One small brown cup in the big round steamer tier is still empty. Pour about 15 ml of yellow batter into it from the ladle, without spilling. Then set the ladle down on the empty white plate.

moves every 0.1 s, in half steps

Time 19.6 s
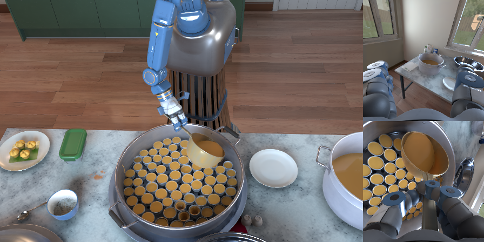C546 R486753488538580454535442427000t500490612i517500609m482510614e485637533 L622688611542507410411485457115t500572616i515429617m485429617e583616693

R501494503
hold
R501494503497500497500
hold
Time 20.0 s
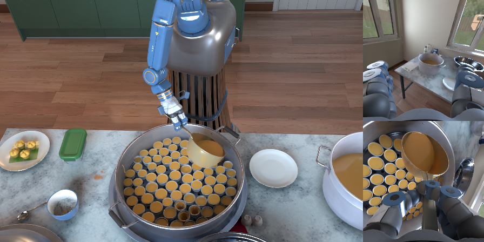C546 R487753488538580454535442427000t500490612i517500609m482510614e485637533 L622688611542507410411485457115t500572616i515429617m485429617e583616693

hold
R497496501499500497500
hold
hold
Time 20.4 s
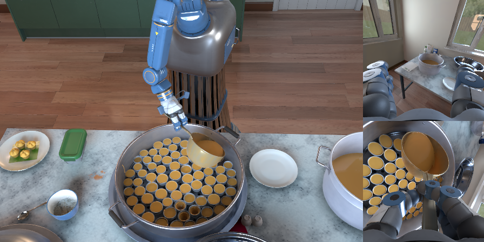C546 R486753488537580454535442427000t500490612i517500609m482510614e485637533 L622688610542507410411485457115t500572616i515429617m485429617e583616693

hold
hold
hold
hold
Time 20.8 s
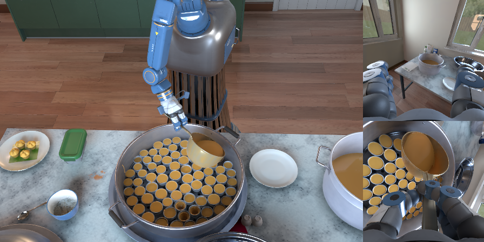C546 R486753488537580454535442427000t500490612i517500609m482510614e485637533 L622688610542507410411485457115t500572616i515429617m485429617e583616693

hold
hold
Rt500514488i495504503m506485489
hold
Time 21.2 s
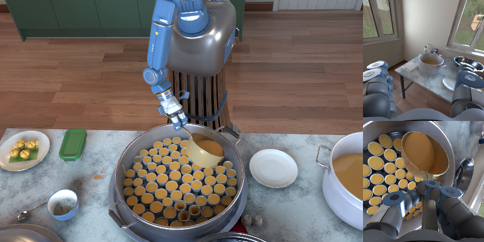C546 R486753488538580454535442427000t500490612i517500609m482510614e485637533 L622688611542507410411485457115t500572616i515429617m485429617e583616693

R499496502499502497500
hold
hold
hold
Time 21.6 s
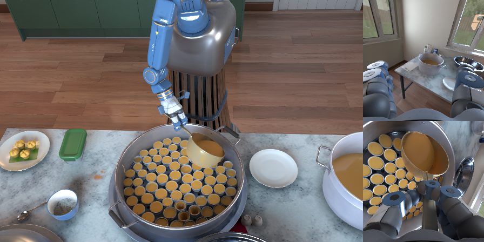C546 R486753488537581454535442427000t500490612i517500609m482510614e486636533 L622688611542507410411485457115t500572616i515429617m485429617e583616693

hold
hold
R501494503
R501494503499500497500
